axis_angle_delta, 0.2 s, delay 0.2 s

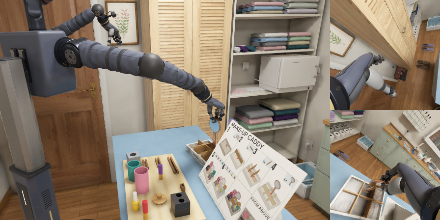R 466 -688 207, 3 -3 -100, 72 -69 4, 3, tips 13 37 125, 25 53 126, 6 57 126, -10 43 56, -22 42 51. L 591 41 577, 0 0 -100, -100 0 0, 96, tips 15 12 123, 21 -106 124, 4 -106 125, -13 -107 122, -28 -104 102. Base. Camera -603 -1008 632, 82 47 -32, 49 -87 -3

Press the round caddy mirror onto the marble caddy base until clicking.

right position: -0.5 3.0 0.3; rotation: -0.92 -0.22 -0.31 14.0; gripper: 0.0; thumb: 0.2 1.8 -0.6; index: -0.3 -0.9 -0.4; middle: -0.1 -0.9 -0.4; ring: 0.0 0.0 0.0; little: 0.0 0.0 0.0
left position: -0.1 0.1 0.0
base: 0.0 0.0 0.0
